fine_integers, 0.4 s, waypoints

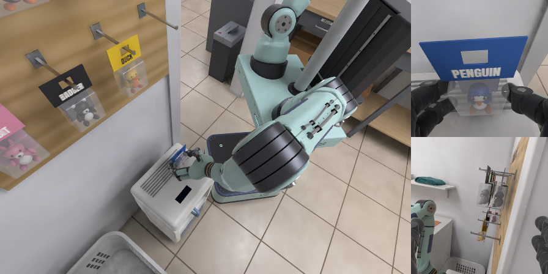R 378 -142 1424, 55 83 -7, 83 -55 8, 152, tips 0 -92 177, 15 90 178, -15 90 178. L 503 190 746, 56 -56 -61, -70 -71 0, 64, tips 0 43 176, 15 -44 178, -15 -44 178. Camera 540 574 1553, -17 -52 -84, -98 15 11
37768,-14169,142379,-16753,-9857,-16314,15230,0,-9176,17672,1517,9014,17823,-1517,9013,17823,50348,18988,74572,23649,-9708,11563,6426,0,4308,17617,1517,-4361,17792,-1517,-4375,17792

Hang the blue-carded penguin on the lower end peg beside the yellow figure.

37733,-14192,142392,-16753,-9857,-16314,15230,0,-9174,17672,1517,9011,17824,-1517,9011,17824,51802,21077,82955,23641,-9711,11559,4938,0,2262,17165,1517,-2760,17585,-1517,-2775,17578
